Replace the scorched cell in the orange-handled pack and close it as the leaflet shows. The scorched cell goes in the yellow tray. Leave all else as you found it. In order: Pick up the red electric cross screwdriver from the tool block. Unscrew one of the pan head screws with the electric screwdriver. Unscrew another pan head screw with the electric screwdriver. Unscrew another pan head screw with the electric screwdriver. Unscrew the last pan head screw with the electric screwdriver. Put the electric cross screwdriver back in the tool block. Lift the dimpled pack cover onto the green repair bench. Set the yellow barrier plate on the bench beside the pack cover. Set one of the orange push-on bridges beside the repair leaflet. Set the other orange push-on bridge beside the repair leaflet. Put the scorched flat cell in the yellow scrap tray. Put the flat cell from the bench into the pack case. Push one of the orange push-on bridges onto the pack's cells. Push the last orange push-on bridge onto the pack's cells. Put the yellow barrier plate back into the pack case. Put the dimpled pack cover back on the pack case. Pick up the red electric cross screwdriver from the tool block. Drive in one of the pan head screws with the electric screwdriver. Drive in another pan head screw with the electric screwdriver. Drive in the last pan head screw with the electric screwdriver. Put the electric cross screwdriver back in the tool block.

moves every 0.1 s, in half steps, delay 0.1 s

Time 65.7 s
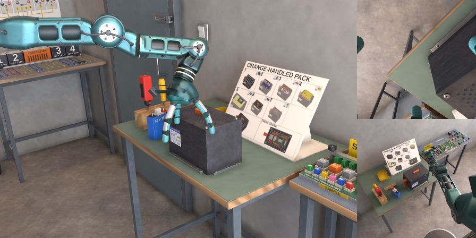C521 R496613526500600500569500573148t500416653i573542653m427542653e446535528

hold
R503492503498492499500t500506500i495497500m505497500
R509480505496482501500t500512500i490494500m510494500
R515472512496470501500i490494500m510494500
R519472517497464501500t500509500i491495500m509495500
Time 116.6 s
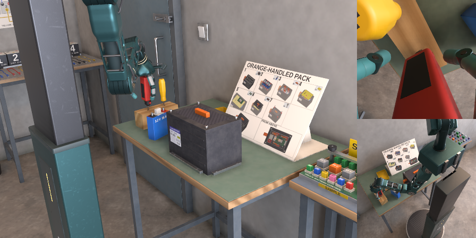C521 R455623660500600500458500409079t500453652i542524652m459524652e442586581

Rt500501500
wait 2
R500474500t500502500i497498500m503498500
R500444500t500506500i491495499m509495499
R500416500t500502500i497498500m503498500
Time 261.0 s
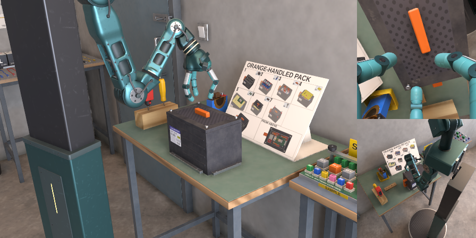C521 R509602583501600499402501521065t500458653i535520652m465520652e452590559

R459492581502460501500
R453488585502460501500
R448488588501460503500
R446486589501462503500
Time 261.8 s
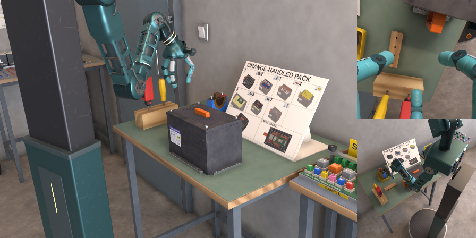C521 R490597617500600499405500468069t500456652i537521652m463521652e451587571

R443482580499460502500
R442482577499462502500
R442480575502462501500
R442480571502460501500
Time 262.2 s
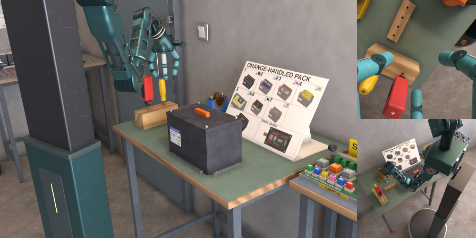C521 R476593636500600499420499440069t500456652i537521652m463521652e448583583

R441480566502460501500
R442482564501460503500
R442484564501462503500
R445490561502462501500
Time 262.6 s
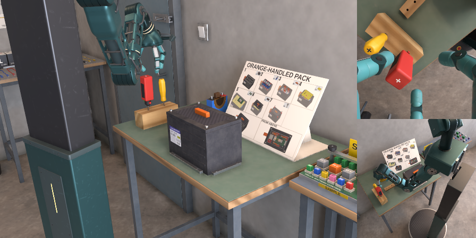C521 R466590648500600499437499422069t500456652i537521652m463521652e446580590

R453504549502468501500
R467516535502478501500
R481514517501488503500
R494506504
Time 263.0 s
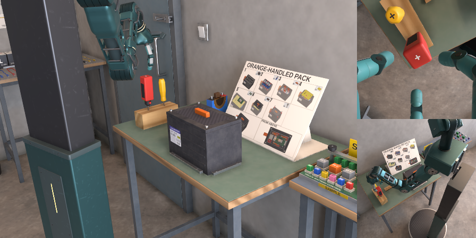C521 R456590659500600499456499410069t500456652i537521652m463521652e443577595

hold
hold
hold
hold
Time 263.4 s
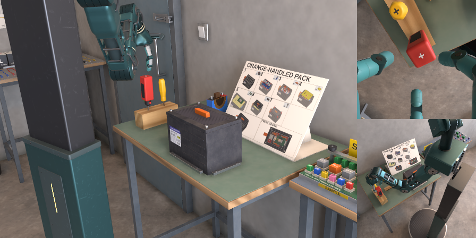C521 R455591659499600500458499409069t500456652i537521652m463521652e443577594

R503532499501502498500
R505564498
R503586497
R503590499
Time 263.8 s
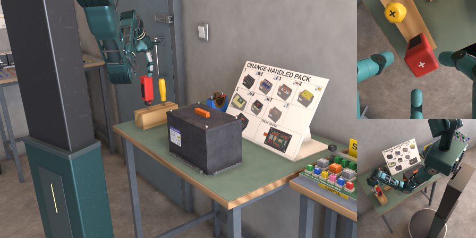C521 R456599659500600500458500409069t500456652i537521652m463521652e442579591

R500594500
R500590500
R500570500
R500550500
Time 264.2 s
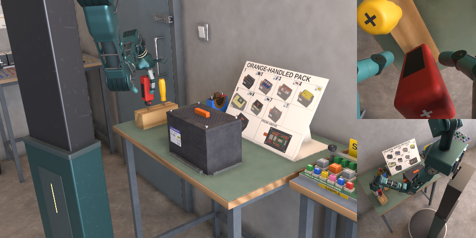C521 R456618659500600499458499409069t500456652i537521652m463521652e441584583

R500526500
hold
hold
hold
Rt500505500i496498500m504498500
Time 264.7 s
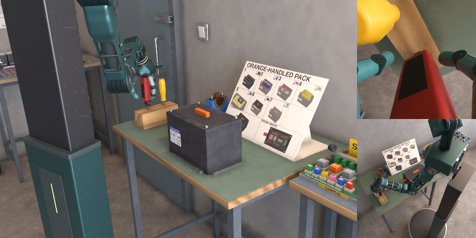C521 R456623659500600500458500409069t500456652i537521652m463521652e441585580

hold
Rt500505500m504498500
Rt500505500i496498500m504498500
Rt500505500i496498500m504498500
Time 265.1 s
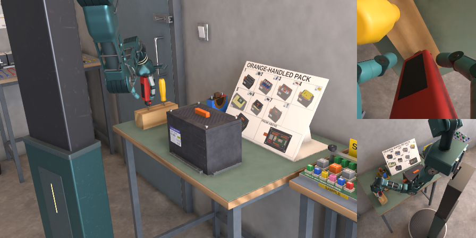C521 R456623659500600500457500409061t500461653i534519652m466519652e441585580

Rt500505500i496498500m504498500
Rt500505500i496498500m504498500
Rt500505500i496498500m504498500
Rt500505500i496498500m504498500
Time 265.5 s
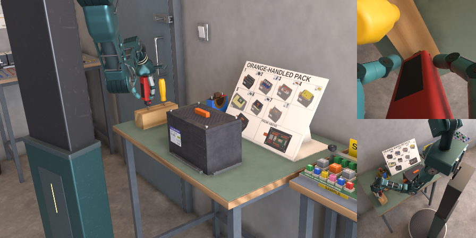C521 R456623659500600500457500409050t500468653i530517652m471517652e441585580

Rt500501500i501500500m504498500
Rt500506498i493496498m507496498
Rt500519493i477487490m522487490
Rt500530485i464479478m534480478
Rt500533483i461477474m538478474
R500486500
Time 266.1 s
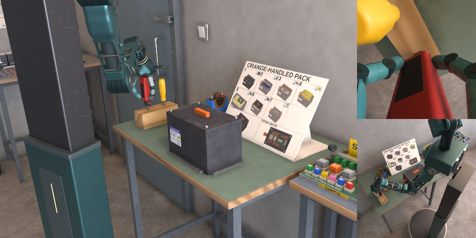C521 R456623659500600500457500409043t500472652i527516652m474515652e441585580

R500464500i462478475
R499438502
R500418500
R512416489500504500500
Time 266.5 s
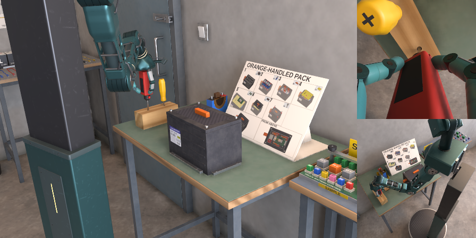C521 R456615659500600500457500410043t500472652i527516652m474515652e441584582

R536432470500512500500
R561456447500522500500
R579476432498528499500
R588488425498530499500
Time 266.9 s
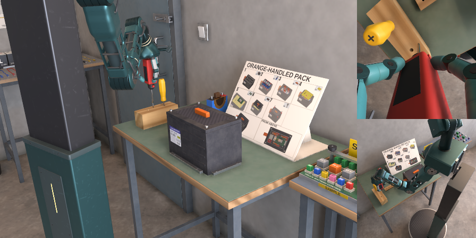C521 R464603652500600501448501415042t500473651i526515651m473516652e444583584

R588492423498532499500
R588494425500532500500
R588496425500532500500
R579498432498528499500
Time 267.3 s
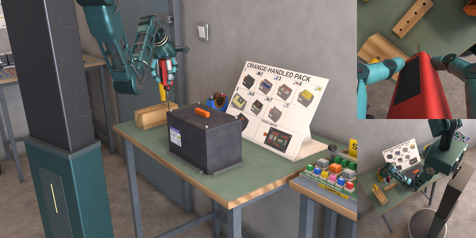C521 R485601634500600501428501430042t500473651i526515651m473516652e450586575

R565498442498524499500
R543496462498516499500t500529485i463480476m539478474
R520496484
Ri463480476m539478474
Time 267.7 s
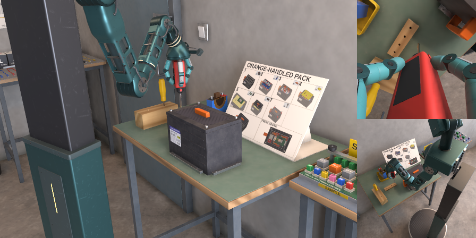C521 R494601625500600500420500439042t500473651i526515651m473516652e453586572

Ri463480476m539478474
R497498501i463480476m539478474
Ri463481476m539478474
Ri463481476m539478474
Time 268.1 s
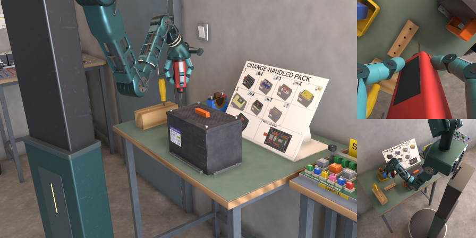C521 R494601626500600500420500439042t500473651i526515651m473516652e453586572

Ri463481476m539478474 B493500501
Ri463481476m539478474 B482500502
Ri463481476m539478474 B469500503
Ri462481476m539478474 B457500504
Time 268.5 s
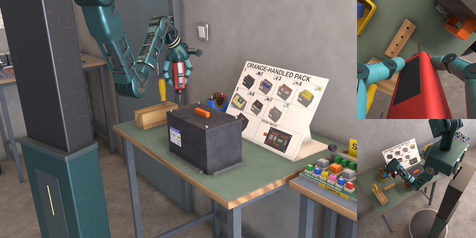C521 R491602622500600499421499439042t500473651i526515651m473516652e449586568

Ri462481476m539478474 B446500505
Ri462481476m539478474 B439500506
Ri462481476 B434500506
Ri462482476 B432500507
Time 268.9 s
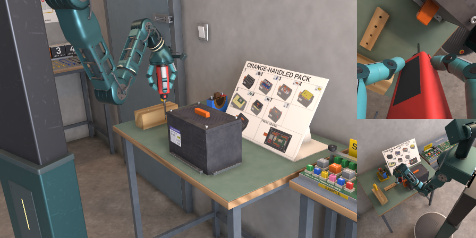C521 R475601606500600500421500438042t500473651i526515651m473516652e438586555

Ri462482476 B433499507
Ri462482476 B437499507
Ri462482476 B444500505
Ri462482476 B452500503
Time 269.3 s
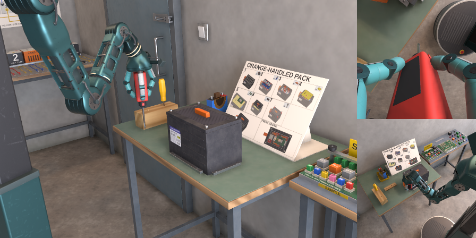C521 R457601586500600500423500437042t500473651i526515651m473516652e420586534

Ri462482476 B464500503
Ri462482476 B476500502
Ri462482476m539478473 B489500501
Ri462482476m539478473
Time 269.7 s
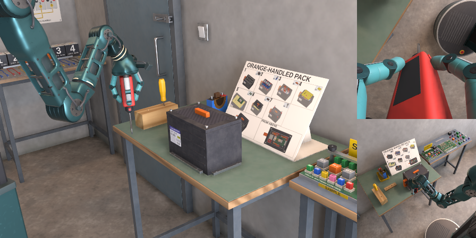C521 R447601575500600500423500436042t500473651i526515651m473516652e409586520

Ri462483476m539478473
Ri462483476m539478473
Ri462483476m539478473
Ri462483476m539478473
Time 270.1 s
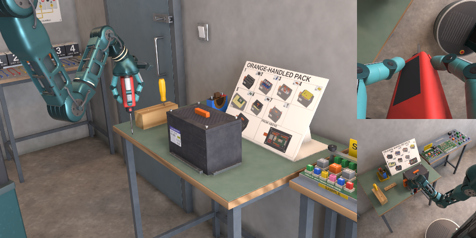C521 R448602576500600500423500436042t500473651i526515651m473516652e409586521

Ri462483476m539478473
Ri462483476m540478473
Ri462483476m540478473
Ri462483476m540478473
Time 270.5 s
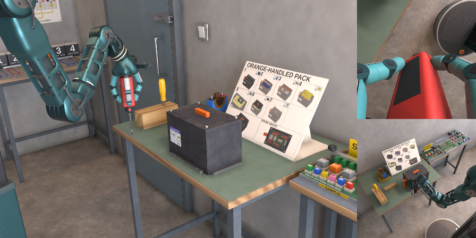C521 R448601576500600500423500436042t500473651i526515651m473516652e409586521

Ri462483476m540478473
R510494491500504500500i461483476m540478473
R531490473500514500500t499528485i461483476m540478473
R556486456500524500500i461483476m540478473
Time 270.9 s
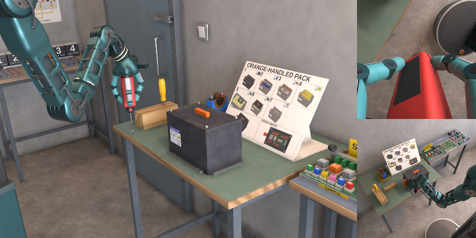C521 R450601574500600500421500439042t500473651i526515651m473516652e410586520

R573484443498532499500i462484476m540478473
R583484438498534499500i461484476m540478473
R584484434498536499500t499528486i461484476m540478473
R584484434498534499500i461484476m540478473
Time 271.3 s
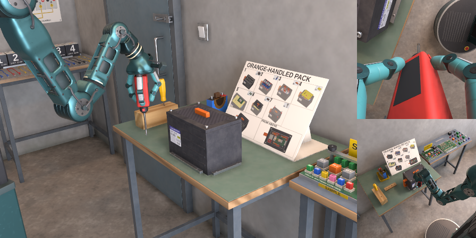C521 R466598561500600499409499459042t500473651i526515651m473516652e417585519

R584484434499534497500i461484476m540478473
R584486436499532497500i461484476m540478473
R586486437499532497500i461484476m540478473
R585494438498532499500i461484477m540478473
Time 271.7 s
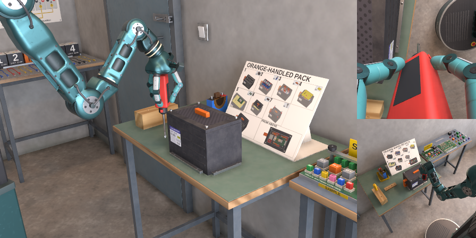C521 R484595548500600499402500482042t500473651i526515651m473516652e427582517

R580512439498532499500t499528486i461484477m540478473
R566536449499528497500i461484476m540478472
R545564467499518497500i461484476m540478472
R526572486499510497500i461484476m540478472
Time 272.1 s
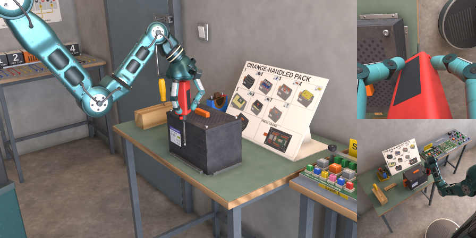C521 R498602537500600498400500501042t500473651i526515651m473516652e432581513

R520556503t499527486i461484476m540478472
R521530514t499527486i461484476m540478472
R521512518i461484477m540478473
R516502514i461485477m540478473
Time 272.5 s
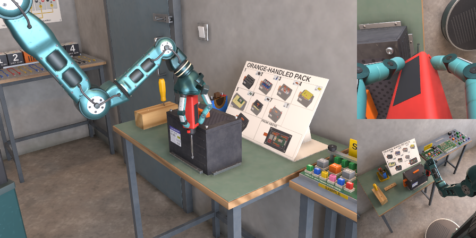C521 R502611538500600497400500503042t500473651i526515651m473516652e431581513

R510498508t499527487i461485477m540478473
Rt499527487i461485477m540478472
R503496503t499527487i461485477m540478472
Rt499527487i461485477m540478473
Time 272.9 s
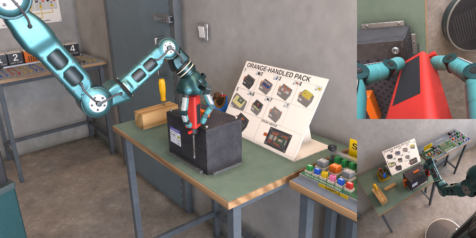C521 R503611539500600497400500503042t500473651i526515651m473516652e432580514

Rt499527487i461485477m540478472
Rt499527487i461485477m540478472
R498490499t499527487i461485477m540478472
R486478493t499527487i461485477m540478472
R479454488t499527487i461485477m540478472
R479422486t499527487i461485477m540478472
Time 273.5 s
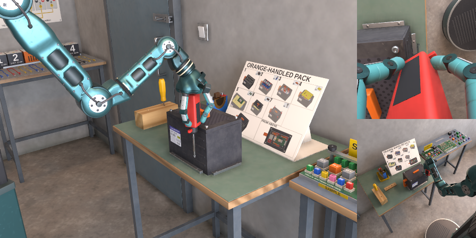C521 R502608538501600498400501503042t500473651i526515651m473516652e432581513

R488396492t499527487i461485477m540478472
R501386496t499527487i461485477m540478472
R525394502499498502500t499527487i461486477m540478472
R555406506499496502500t499527487i461486477m540478472
